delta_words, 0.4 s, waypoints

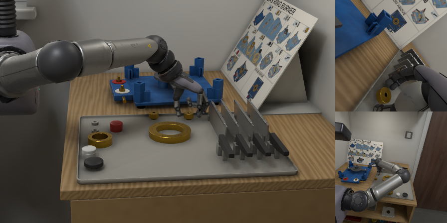R 67 525 1371, 0 100 0, 99 0 12, 38, tips 13 14 105, 20 65 106, 5 65 105, -9 34 56. Base. Camera 549, 1 36 93, 100 -2 0

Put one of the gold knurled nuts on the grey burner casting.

R down 1 tipaway 0 close 25t500513500i500487500m500488500r500500500
